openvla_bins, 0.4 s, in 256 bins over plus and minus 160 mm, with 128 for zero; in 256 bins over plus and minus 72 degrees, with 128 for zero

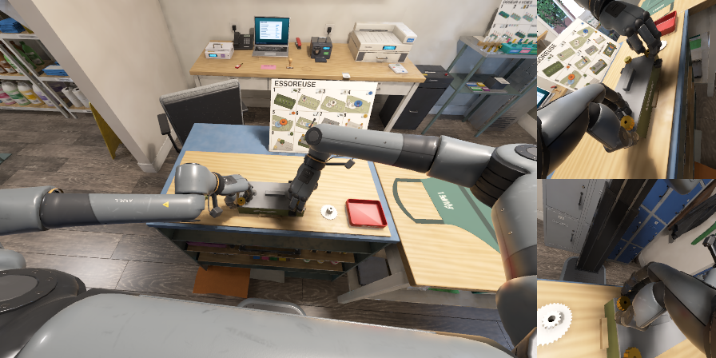R 112 79 639, 0 60 80, -61 63 -48, 33, tips 17 22 124, 26 72 125, 6 71 124, -13 41 65. L -94 75 646, -1 60 80, -76 51 -40, 33, tips 17 -22 123, 26 -71 125, 6 -72 125, -13 -40 66. Base. Head 6 53. Camera 644, 0 -60 -80

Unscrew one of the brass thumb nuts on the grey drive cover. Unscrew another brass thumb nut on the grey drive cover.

127 129 127 127 161 170 88 128 128 128 128 128 128 128 128 128 128 127 129 127 127 129 129 160 170 88 128 128 128 128 128 128 128 128 128 128 128 128 128 128 128 128 128
